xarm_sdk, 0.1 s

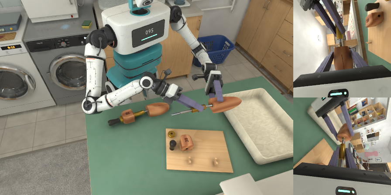R 563 -40 1036, 76 53 -38, 55 -20 81, 24. L 599 43 1037, 75 -67 1, 1 0 -100, 70. Base. Camera 851 -545 1687, -54 41 -74, 60 80 0
right.set_servo_cartesian([563.4, -39.7, 1036.4, 114.9, -26.2, 113.3])
right.set_gripper_position(157)
left.set_servo_cartesian([598.6, 43.1, 1036.7, -89.7, 0.1, -131.7])
left.set_gripper_position(466)
base.move(0.0, 0.0, 0.0)

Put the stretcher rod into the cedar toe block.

right.set_servo_cartesian([565.2, -34.6, 1036.6, 114.9, -26.2, 113.3])
right.set_gripper_position(1)
left.set_servo_cartesian([598.2, 43.1, 1037.3, -89.6, 0.2, -131.7])
left.set_gripper_position(401)
